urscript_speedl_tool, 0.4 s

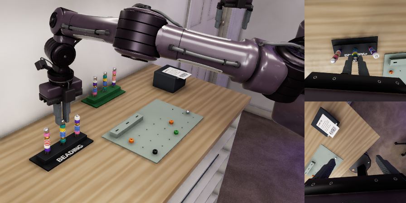R 347 300 1258, 0 100 0, 97 0 24, 110. L -210 514 799, 0 100 0, 67 0 74, 14. Base. Camera 1509, 5 47 88, 99 -11 0

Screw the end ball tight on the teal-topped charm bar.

speedl(in_tool([0.000, 0.000, 0.000, 0.00, 0.00, 0.00]), a=5) # right
rq_move(0) # right
speedl(in_tool([0.000, -0.001, 0.000, 0.00, 0.01, 2.09]), a=5) # left
rq_move(233) # left
set_base([0.000, 0.000, 0.000])
